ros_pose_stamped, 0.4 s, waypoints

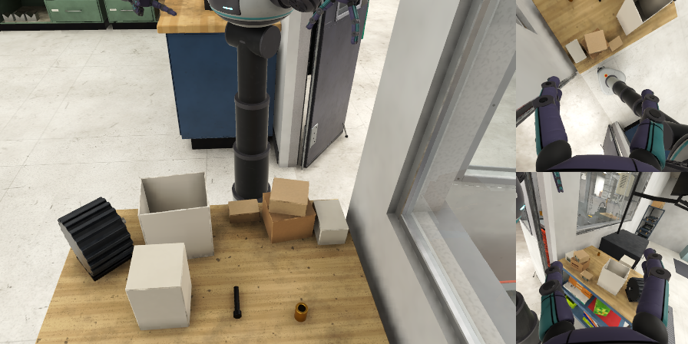R 246 -107 1310, 22 97 -11, 93 -17 33, 83, tips 0 -50 96, 8 49 97, -8 49 97. L 137 331 1334, 29 -5 -95, 19 -98 11, 83, tips 0 50 96, 8 -49 97, -8 -49 97. Camera 825 707 1607, -59 -48 -65, -64 76 2
right_pose: {position: {x: 0.2458, y: -0.1070, z: 1.3101}, orientation: {x: -0.497, y: -0.557, z: -0.582, w: 0.324}}
right_gripper: {position: 0.0832}
right_thumb: {thumb_x: 0.0000, thumb_y: -0.0498, thumb_z: 0.0961}
right_index: {index_x: 0.0076, index_y: 0.0490, index_z: 0.0969}
right_middle: {middle_x: -0.0076, middle_y: 0.0490, middle_z: 0.0969}
left_pose: {position: {x: 0.1371, y: 0.3312, z: 1.3344}, orientation: {x: 0.983, y: 0.102, z: 0.146, w: 0.040}}
left_gripper: {position: 0.0832}
left_thumb: {thumb_x: 0.0000, thumb_y: 0.0500, thumb_z: 0.0960}
left_index: {index_x: 0.0076, index_y: -0.0493, index_z: 0.0967}
left_middle: {middle_x: -0.0076, middle_y: -0.0493, middle_z: 0.0967}

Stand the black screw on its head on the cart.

right_pose: {position: {x: 0.2456, y: -0.1072, z: 1.3102}, orientation: {x: -0.497, y: -0.556, z: -0.582, w: 0.324}}
left_pose: {position: {x: 0.2971, y: 0.3667, z: 1.3062}, orientation: {x: 0.981, y: -0.040, z: 0.186, w: 0.042}}
